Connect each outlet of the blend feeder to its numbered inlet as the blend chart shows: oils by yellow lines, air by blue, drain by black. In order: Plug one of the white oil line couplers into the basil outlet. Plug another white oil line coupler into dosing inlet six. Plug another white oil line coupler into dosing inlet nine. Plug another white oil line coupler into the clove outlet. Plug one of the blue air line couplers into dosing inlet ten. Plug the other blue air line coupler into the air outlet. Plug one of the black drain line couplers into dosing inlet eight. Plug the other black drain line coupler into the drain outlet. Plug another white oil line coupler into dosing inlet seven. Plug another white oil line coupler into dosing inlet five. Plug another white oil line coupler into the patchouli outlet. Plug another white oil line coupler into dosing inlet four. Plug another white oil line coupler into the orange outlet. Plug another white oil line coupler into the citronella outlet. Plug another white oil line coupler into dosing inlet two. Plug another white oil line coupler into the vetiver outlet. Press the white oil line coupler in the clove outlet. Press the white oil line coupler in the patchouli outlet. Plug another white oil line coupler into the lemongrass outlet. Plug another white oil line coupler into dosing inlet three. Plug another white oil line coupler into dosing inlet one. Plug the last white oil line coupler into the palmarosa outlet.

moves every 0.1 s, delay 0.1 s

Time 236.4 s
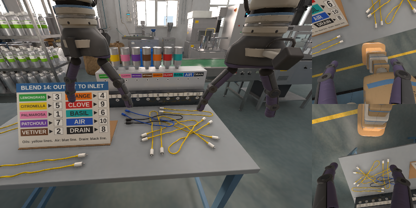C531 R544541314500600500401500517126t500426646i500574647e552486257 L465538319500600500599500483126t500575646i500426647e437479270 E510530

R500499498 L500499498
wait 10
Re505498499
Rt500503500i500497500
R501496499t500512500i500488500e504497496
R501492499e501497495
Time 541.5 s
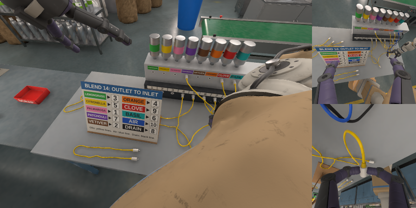C553 R569646323460590481541499409010t500486630i500512630e608529322 L465539324533582548594475478126t500575646i500426647e427488232 E455552

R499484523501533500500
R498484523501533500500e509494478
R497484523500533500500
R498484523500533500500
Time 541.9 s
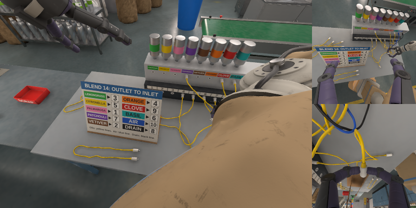C553 R568640333456590502495500400010t500485629i500512630e611524313 L465539324533582548594475478126t500575646i500426647e427488232 E455552

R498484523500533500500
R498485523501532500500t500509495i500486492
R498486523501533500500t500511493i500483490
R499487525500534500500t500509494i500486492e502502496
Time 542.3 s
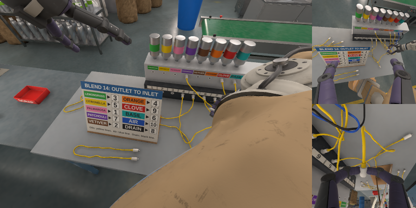C553 R568634344462590522449500414010t500485629i500512629e613522306 L465539324533582548594475478126t500575646i500426647e427488232 E455552

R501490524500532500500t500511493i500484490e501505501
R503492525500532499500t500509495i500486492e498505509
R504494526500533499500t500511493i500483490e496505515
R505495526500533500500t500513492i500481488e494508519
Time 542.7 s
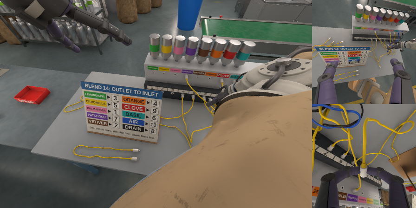C553 R569631356477590536415500447010t500485629i500512629e614524307 L465539324533581548594475478126t500575646i500426647e427488232 E455552

R505496527500534500500t500515491i500478486e493509522
R506497526500533500500t500516489i500476483
R507498528500532499500t500518488i500474481
R509501533500527499500
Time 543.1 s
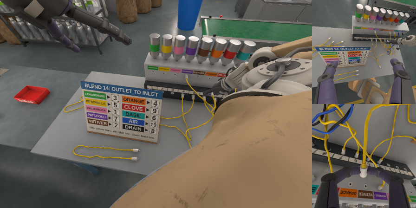C553 R572629368496590543400499492009t500486629i500512629e611527315 L465539324533582548594475478126t500575646i500426647e427488232 E455552

R511504540500520500500
R512508548500511500500t500517488
R513510550
R509507534
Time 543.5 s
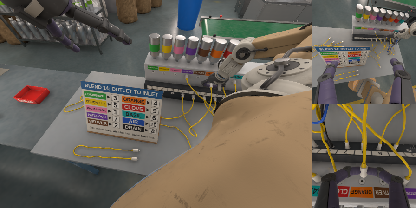C553 R577632386506591542401500516009t500486629i500512629e605533326 L465539324533581548594475478126t500575646i500426647e427488232 E455552

hold
R500498499
Rt500514491i500478485
Rt500511494i500483490
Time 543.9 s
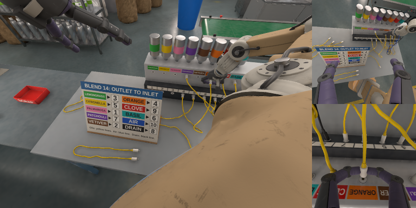C553 R578634392507590542401500516009t500486629i500512629e602535330 L465539323533581548594475478126t500575646i500426647e427488231 E455552

Rt500507496i500488494
hold
hold
hold
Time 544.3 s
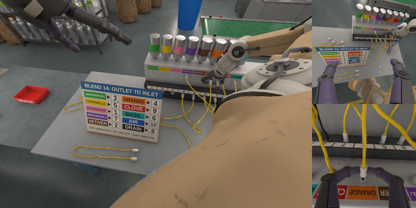C553 R578634392507590542401500516010t500485629i500512630e602535330 L465539324533582548594475478126t500575646i500426647e427488232 E455552

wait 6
R500498499499500500500
R501498501495501501500
R501497503491501501500
R500497503489501502500
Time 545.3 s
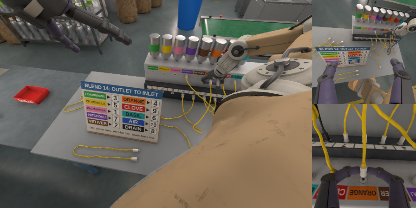C553 R578634393506592539401500516010t500485629i500512630e602536331 L465539324533581548594475478126t500575646i500426647e427488232 E455552

R500497503489501502500
R500497504
R501497504
R501498504
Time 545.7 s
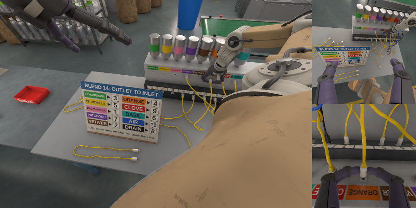C553 R579634394504596526402500518010t500485629i500512630e598538334 L465539324533582548594475478126t500575646i500426647e427488231 E455552

R501498503500500500500
R501498504
R501498505t500509495i500486492
R502498507t500511493i500483489
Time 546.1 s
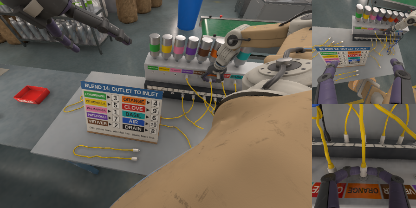C553 R579634396504596526402500517010t500485629i500512630e597539336 L465539324533581548594475478126t500575646i500426647e427488232 E455552

R502498508t500513492i500480487
R502498510t500514490i500478485
R502498511t500516490i500476484
R502498508t500517488i500474481
